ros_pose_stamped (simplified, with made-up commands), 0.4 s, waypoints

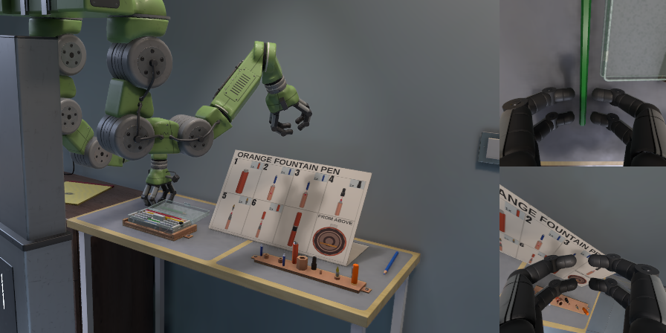R 595 -243 360, 56 -4 -82, 59 -68 44, 14, tips 18 -15 131, 18 15 130, -18 15 131, -18 -16 131. L 485 286 4, -1 0 -100, -98 -19 1, 21, tips 18 19 131, 18 -18 130, -18 -19 130, -18 19 131. Base. Camera -573 -1180 598, 70 67 -23, 70 -72 4
right_pose: {position: {x: 0.5954, y: -0.2429, z: 0.3603}, orientation: {x: 0.877, y: 0.377, z: 0.262, w: 0.138}}
right_gripper: {position: 0.0141}
right_thumb: {thumb_x: 0.0184, thumb_y: -0.0151, thumb_z: 0.1309}
right_index: {index_x: 0.0184, index_y: 0.0149, index_z: 0.1302}
right_middle: {middle_x: -0.0184, middle_y: 0.0154, middle_z: 0.1307}
right_ring: {ring_x: -0.0184, ring_y: -0.0156, ring_z: 0.1309}
left_pose: {position: {x: 0.4849, y: 0.2862, z: 0.0038}, orientation: {x: 0.770, y: -0.638, z: -0.002, w: 0.003}}
left_gripper: {position: 0.0209}
left_thumb: {thumb_x: 0.0184, thumb_y: 0.0189, thumb_z: 0.1310}
left_index: {index_x: 0.0184, index_y: -0.0180, index_z: 0.1302}
left_middle: {middle_x: -0.0184, middle_y: -0.0187, middle_z: 0.1305}
left_ring: {ring_x: -0.0184, ring_y: 0.0187, ring_z: 0.1308}
base: {forward: 0.0000, left: 0.0000, turn_left: 0.000}

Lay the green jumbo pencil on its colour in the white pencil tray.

right_pose: {position: {x: 0.5950, y: -0.2430, z: 0.3604}, orientation: {x: 0.877, y: 0.377, z: 0.263, w: 0.138}}
right_gripper: {position: 0.0140}
right_thumb: {thumb_x: 0.0184, thumb_y: -0.0151, thumb_z: 0.1310}
right_index: {index_x: 0.0184, index_y: 0.0142, index_z: 0.1301}
right_middle: {middle_x: -0.0184, middle_y: 0.0148, middle_z: 0.1305}
right_ring: {ring_x: -0.0184, ring_y: -0.0155, ring_z: 0.1310}
left_pose: {position: {x: 0.4843, y: 0.2861, z: -0.0037}, orientation: {x: 0.770, y: -0.638, z: 0.000, w: 0.001}}
left_index: {index_x: 0.0184, index_y: -0.0181, index_z: 0.1301}
left_middle: {middle_x: -0.0184, middle_y: -0.0191, middle_z: 0.1306}
left_ring: {ring_x: -0.0184, ring_y: 0.0193, ring_z: 0.1308}
base: {forward: -0.0001, left: 0.0000, turn_left: 0.000}
